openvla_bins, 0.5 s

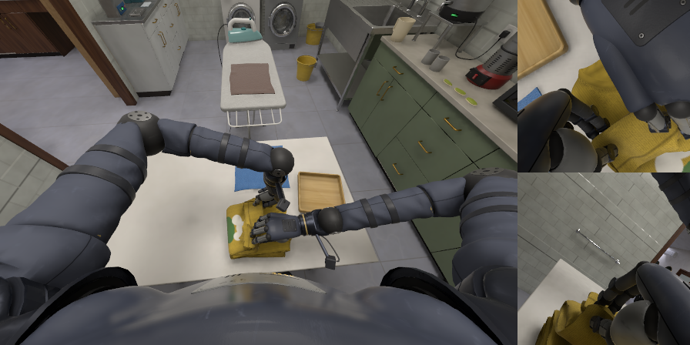R 0 208 534, -63 47 62, -77 -28 -57, 4, tips 18 41 123, 22 61 126, 4 59 126, -13 53 122, -27 53 109. L -4 107 597, -68 45 58, -73 -32 -61, 5, tips 18 -40 123, 22 -61 126, 4 -59 126, -12 -52 122, -27 -53 109. Base. Head 0 57. Camera 693, 0 -54 -84

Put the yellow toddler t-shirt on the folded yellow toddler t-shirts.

138 135 142 128 127 129 0 128 128 128 128 128 128 128 128 128 128 128 128 128 128 128 139 135 142 128 126 129 1 128 128 128 128 128 128 128 128 128 128 128 128 128 128 128 128 128 128 128 128
